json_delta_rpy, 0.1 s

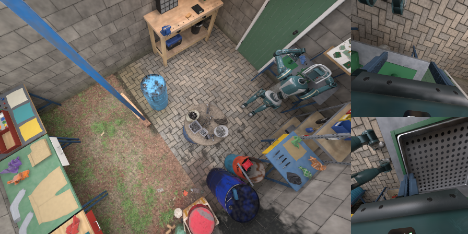R 501 -89 98, -9 1 -100, 99 -9 -9, 3. L 378 298 204, 1 0 -100, 1 100 0, 110. Base. Camera -1887 513 1793, 17 17 -97, 75 -66 2

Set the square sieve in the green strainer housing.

{"right": {"position": {"x": 0.6, "y": 0.1, "z": -0.1}, "grip": 0.00}}
